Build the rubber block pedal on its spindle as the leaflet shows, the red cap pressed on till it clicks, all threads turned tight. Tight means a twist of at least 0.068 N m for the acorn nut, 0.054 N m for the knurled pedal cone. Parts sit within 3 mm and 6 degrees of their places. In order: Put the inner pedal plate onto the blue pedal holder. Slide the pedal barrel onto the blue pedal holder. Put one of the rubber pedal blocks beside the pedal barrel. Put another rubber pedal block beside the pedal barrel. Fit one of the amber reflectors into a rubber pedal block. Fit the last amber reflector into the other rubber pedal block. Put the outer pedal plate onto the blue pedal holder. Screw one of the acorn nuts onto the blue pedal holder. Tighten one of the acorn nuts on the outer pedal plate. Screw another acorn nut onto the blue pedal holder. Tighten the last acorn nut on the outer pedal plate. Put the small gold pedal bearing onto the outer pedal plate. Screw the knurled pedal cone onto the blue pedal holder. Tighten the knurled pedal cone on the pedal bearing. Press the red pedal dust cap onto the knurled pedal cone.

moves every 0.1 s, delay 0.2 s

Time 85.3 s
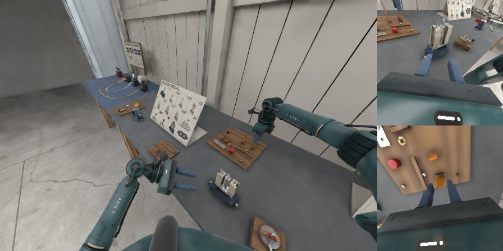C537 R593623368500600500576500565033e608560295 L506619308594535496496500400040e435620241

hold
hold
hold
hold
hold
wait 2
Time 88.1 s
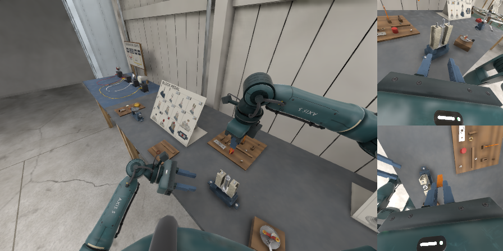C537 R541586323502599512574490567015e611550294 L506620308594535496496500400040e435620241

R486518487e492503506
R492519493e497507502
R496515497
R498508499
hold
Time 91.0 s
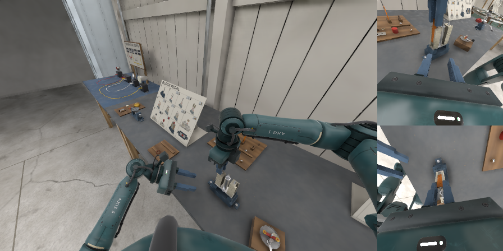C537 R532609314502600496573501569015e603558299 L506620308594535496496500400040e435620241

R500501500500500500510
R500500500500500500508
hold
hold
hold
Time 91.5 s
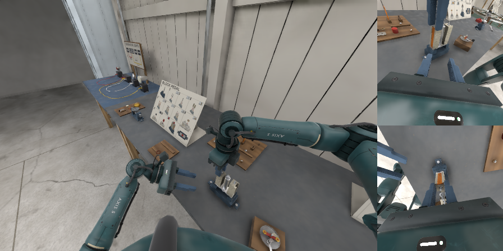C537 R532611314502600497573501569025e603558299 L506620308594535496496500400040e435620241

hold
hold
hold
hold
R501488500
R502477502501500500500
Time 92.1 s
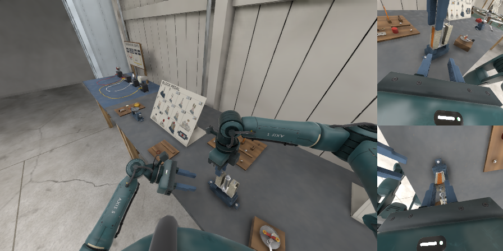C537 R532611314502600497573501569023e603558299 L506620308594535496496500400040e435620241

R507475510504500500500
R514481520508500501500
R522489532513501501500
R528495539517501501511
R530498543519501501500
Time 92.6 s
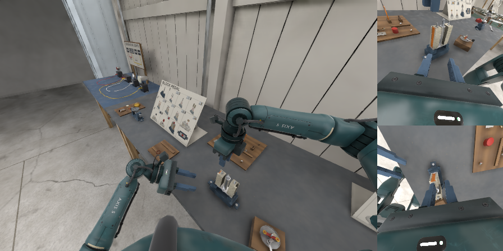C537 R536601320501600505573496569023e606554298 L506620308594535496496500400040e435620241

R530499544519501501500
R531500544518501501500
R531501543516501501500
R531503541508501501500
R531506539497501500500
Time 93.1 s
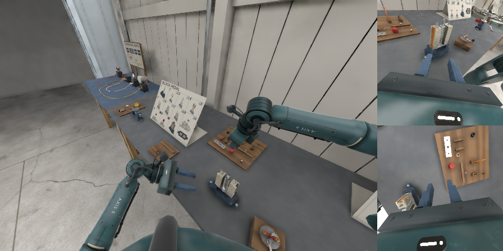C537 R552600342500593537574476562034e617553287 L506620308594535496496500400040e435620241

R531508537488502500500e492496511
R530509535484502500500
R531509536483502500500
R531510536483501500500
R528511532485501500500
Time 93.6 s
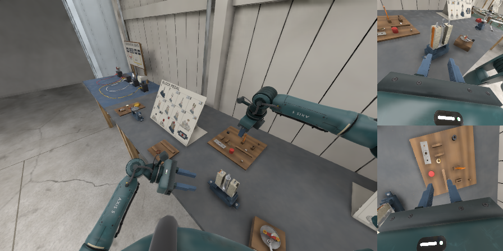C537 R569603362500597524576484563034e615552289 L506619308594535496496500400040e435620241

R524512527487501500500
R520513522490501499500
R514515515495501499500
R508514509
R504508504
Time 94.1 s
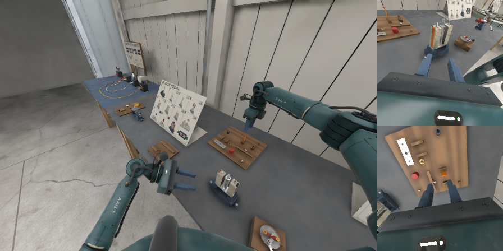C537 R582610377499600500577500563034e598553303 L506619308594535496496500400040e435620241

hold
hold
hold
R501513500
R501525500
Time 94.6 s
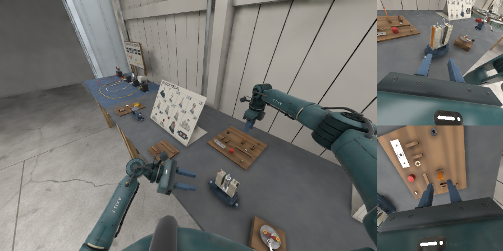C537 R583612379500600500577500563034e595554305 L506619308594535496496500400040e435620241

R500528500
R500520501
R499511500
R499504500
hold
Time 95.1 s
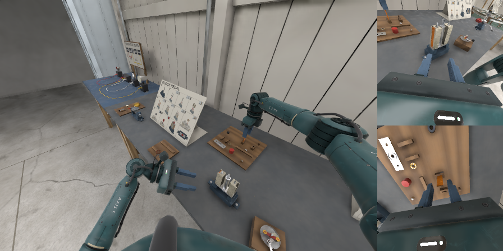C537 R583622379500600500578500563034e593558305 L506619308594535496496500400040e435620241

hold
R500500500500500500466
hold
hold
hold
hold
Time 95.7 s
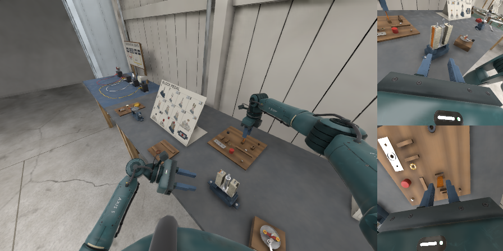C537 R583623379500600500578500563024e593559305 L506619308594535496496500400040e435620241

hold
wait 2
R500485500
R500470499
R498460496501500500500
R494459490503500500500
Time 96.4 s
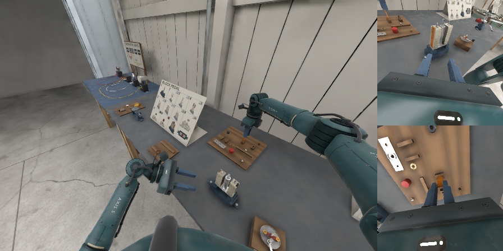C537 R583623379500600500578500563015e594558305 L506619308594535496496500400040e435620241

R490465483507500500500
R487474476511499499500
R484478470513499499500
R481477465515499500500
R479476462516499500500
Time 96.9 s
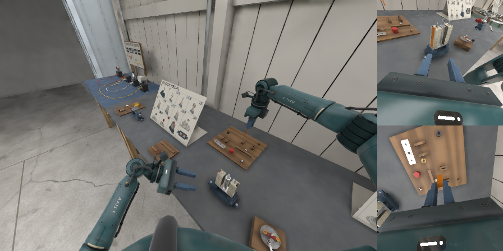C537 R579603372502599511577492563015e607551297 L506619308594535496496500400040e435620241

R478476460516499499500
R477478460516499499500
R477480459516499499500
R477484457508499500500
R477489455495498500500
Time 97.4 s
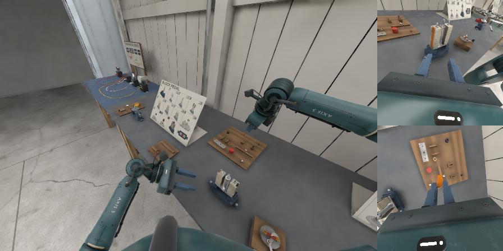C537 R570591355503593536576474560015e622548281 L506619308594535496496500400040e435620241

R477494453486498500500
R477497452482499500500e492493514
R476499450481499501500e491494515
R476501449480499501500e488496518
R477503451481499500500e487499518
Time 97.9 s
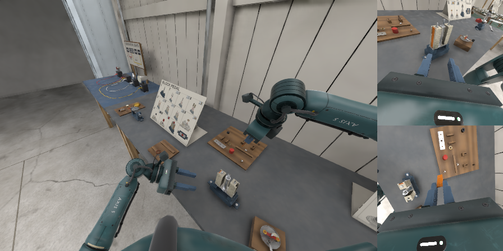C537 R557585328503595532574477563015e622546280 L506619308594535496496500400040e435620241

R479503456482499500500e488500517
R483508465486499500500e491502513
R489516477
R493519488497500501500
R496517494499500501500
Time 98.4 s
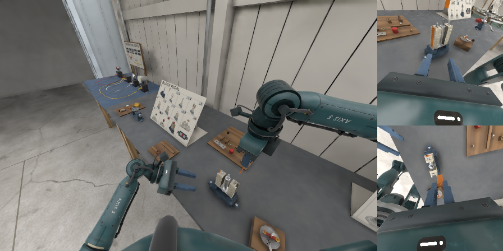C537 R547586306502600504573496568015e617546288 L506620308594535496496500400040e435620241

R498511497
hold
hold
R500500500
hold
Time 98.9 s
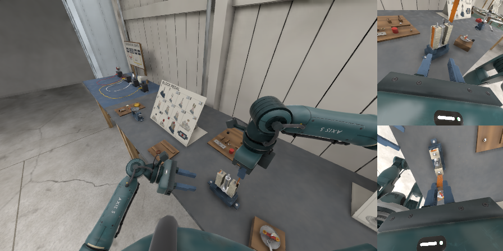C537 R544594301501600500573499568015e616548288 L506620308594535496496500400040e435620241

hold
R500501500
R500502500499500500500
R500503500
R500504500498499500500
R500504500
R500505500
R500505500
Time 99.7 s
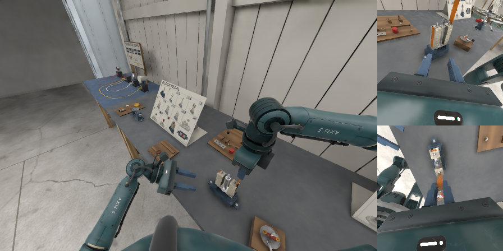C537 R544595301501600498573500569015e616549288 L506620308594535496496500400040e435620241

R500505500
R500504500
hold
R500501500
hold
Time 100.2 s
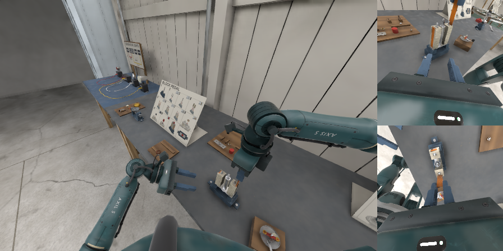C537 R544597301501600498572501569015e616550288 L506620308594535496496500400040e435620241

hold
R500507500
R500514500
R500521500
R500524500
R500521500
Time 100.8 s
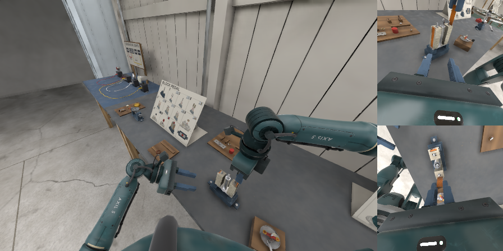C537 R544602301501600498572501569015e616551288 L506620308594535496496500400040e435620241

R500515500
R500509500
R500505500
hold
R500501500500500500510
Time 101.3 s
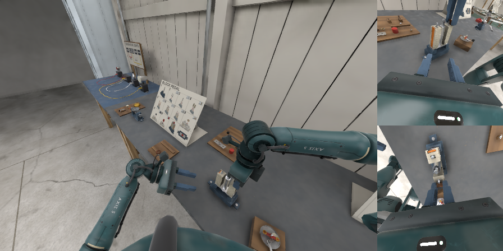C537 R544610301501600498573501569015e616555287 L506620308594535496496500400040e435620241

R500500500500500500508
hold
hold
hold
hold
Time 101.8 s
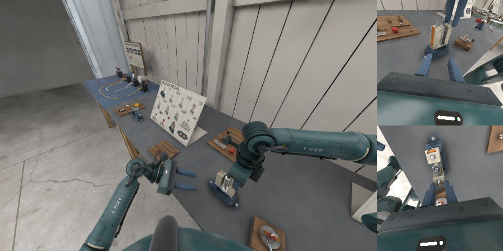C537 R544610301501600498573501569023e616556287 L506620308594535496496500400040e435620241

R500489500
R500478501500501500500
R500476506502505501500
R500482513504509502500
R500490521506512504500
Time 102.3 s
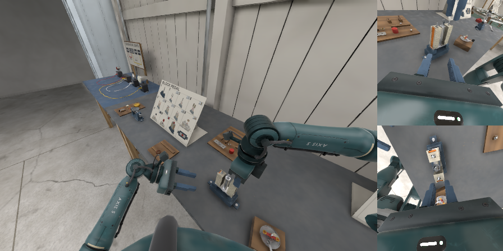C537 R544606301501600498573501569023e616554287 L506620308594535496496500400040e435620241

R500497526507515505540
R501501528508517505540e504498495
R501502528509517504540e503499497
R501501528509516504540e502501498
R500502527508516505540e501501499
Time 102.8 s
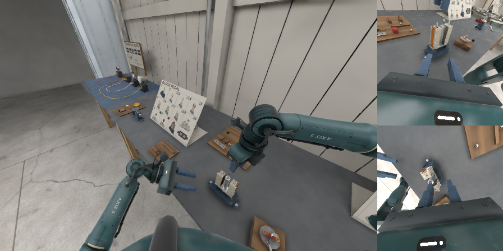C537 R544602314495599511588499547037e618552286 L506620308594535496496500400040e435620241

R500502527508516505540
R501502528509517505535
R501502528509517505500
R501503528508516505500
R501505527508516504500
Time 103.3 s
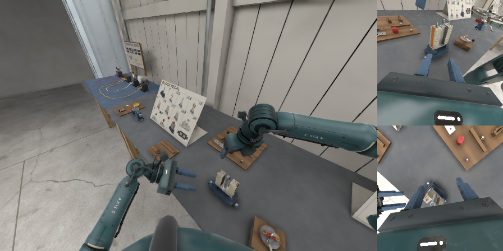C537 R545602328493596528598502518082e618553286 L506619308594535496496500400040e435620241

R502506527508516504500
R502507526503517504500
R502508524497517503500
R502510524494517502500
R502510523493516503500
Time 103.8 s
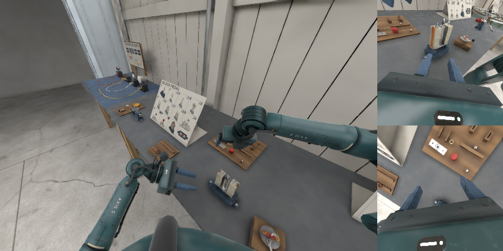C537 R545605343496592538599509488094e615556288 L506619308594535496496500400040e435620241

R502511523492516503500
R502512523491517503500
R501513523491517502500
R502513523492517502500
R502514523492516503500
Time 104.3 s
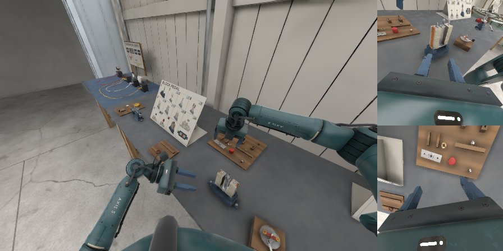C537 R547611355501597524590509457094e607559296 L506619308594535496496500400040e435620241

R502515524492516503500
R501517527492517502500
R501518529492517502500
R501518526492516502500
R501517520493514502500
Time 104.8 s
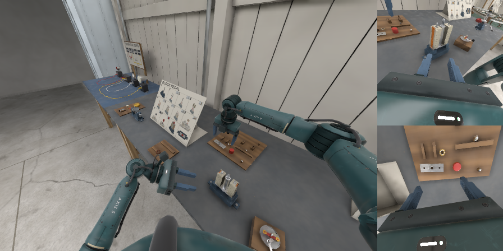C537 R547619368502600508572504431094e594562304 L506619308594535496496500400040e435620241

R500515515497508501500
R501514511500503501500
R501509506
hold
hold
